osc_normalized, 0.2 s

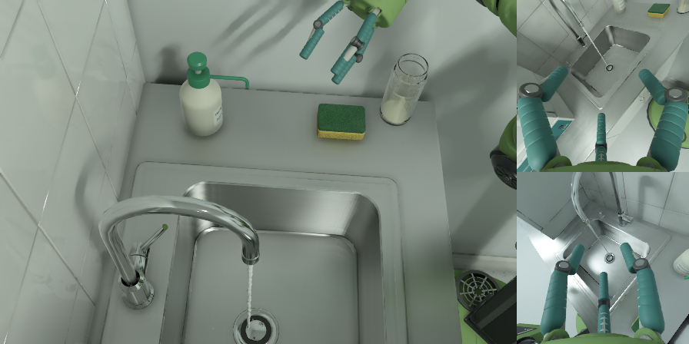R 294 -479 338, 87 15 -48, 24 -96 15, 60. L 383 28 314, 18 -87 -46, -98 -21 2, 102. Camera 740 -142 956, -35 -37 -86, -75 66 2

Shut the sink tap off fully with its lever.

[0.148, 0.021, -0.124, 0.018, 0.072, -0.089, 0.61, 0.000, 0.000, 0.000, 0.000, 0.000, 0.000, -1.00]
